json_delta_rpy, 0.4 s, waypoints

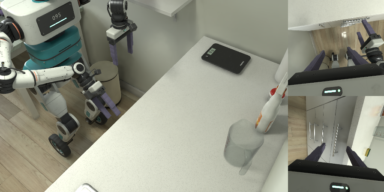R 576 -107 873, 72 3 -70, 70 3 72, 91. L 491 81 1055, -1 -1 -100, 4 -100 1, 96. Base. Camera 1201 -593 1837, -45 51 -74, 77 64 -3

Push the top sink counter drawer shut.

{"right": {"position": {"x": -27.8, "y": -42.3, "z": 50.5}, "rotation": {"roll": -0.4, "pitch": 6.4, "yaw": 0.1}, "grip": 1.00}, "left": {"position": {"x": -0.1, "y": -0.2, "z": 0.3}, "rotation": {"roll": 0.1, "pitch": 0.0, "yaw": 0.0}, "grip": 1.00}, "base": {"forward": 0.1, "left": 0.0, "turn_left": 0.0}}
